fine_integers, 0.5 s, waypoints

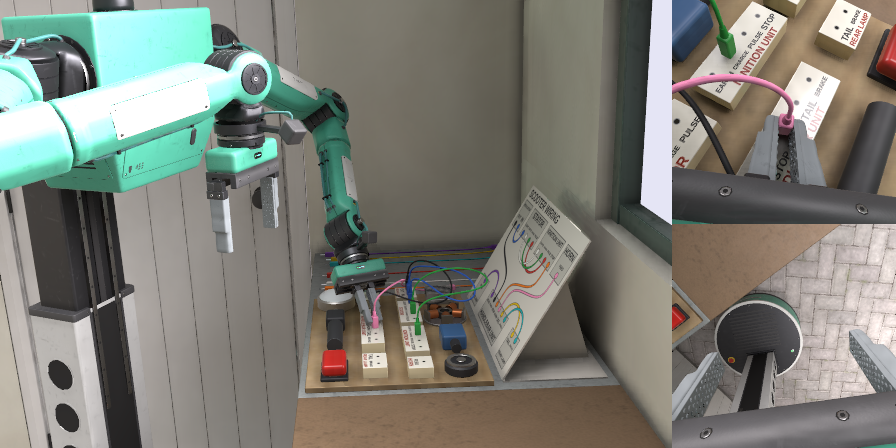R 457 -244 375, -1 0 -100, 1 -100 0, 110. L 416 255 40, 50 -48 -72, -71 -71 -1, 11. Base. Camera 1026 -1109 671, -43 86 -27, 90 43 -5
45673,-24361,37533,31409,145,-81,11000,41551,25523,4044,24746,-10327,10122,1077,0,0,0

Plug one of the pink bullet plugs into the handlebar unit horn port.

45607,-24385,37556,31412,-2,-15,11000,41567,25536,4155,24717,-10313,10114,2373,-6,4,4
